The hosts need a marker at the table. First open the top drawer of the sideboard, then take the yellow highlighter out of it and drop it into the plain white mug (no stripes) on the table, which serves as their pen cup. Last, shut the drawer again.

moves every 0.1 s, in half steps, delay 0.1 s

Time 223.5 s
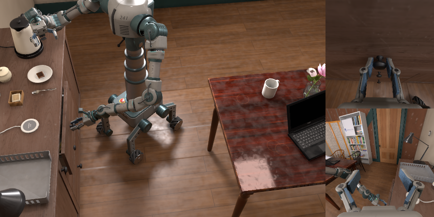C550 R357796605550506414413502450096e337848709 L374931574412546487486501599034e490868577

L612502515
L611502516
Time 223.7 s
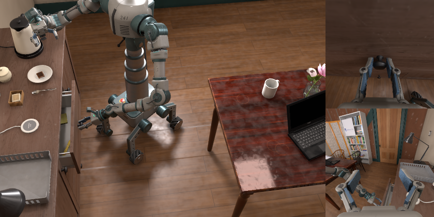C550 R358796605550506414413502450096e337848709 L388931576412546487486501599034e506868578

L612504515
L612504515
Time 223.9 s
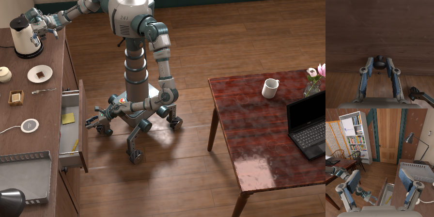C550 R358796605550506414413502450096e337848709 L399931577412546487486501599034e517867580

L615504515502502496500
L612504515
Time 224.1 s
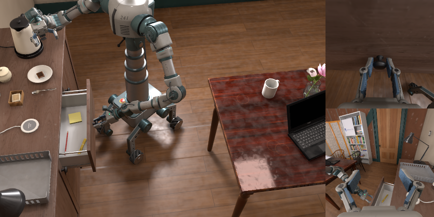C550 R358796605550506414413502450096e337848709 L410931579412546488486501599034e527865583

L612502515501500494500
L612502515502500492500
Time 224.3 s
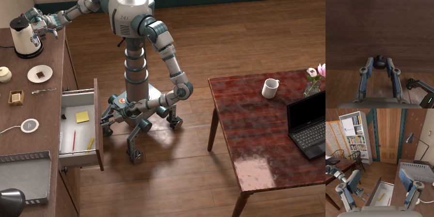C550 R358796605550506414413502450096e337848709 L421930580413547488486500599034e537863588

L604500513
L596500512
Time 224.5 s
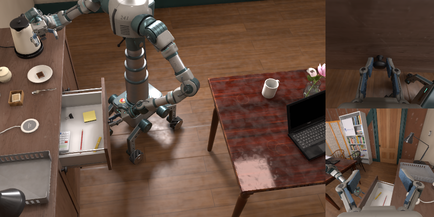C550 R358796605550506414413502450096e337848709 L432930582413549488487500599034e546860592

L580500510
L566500508
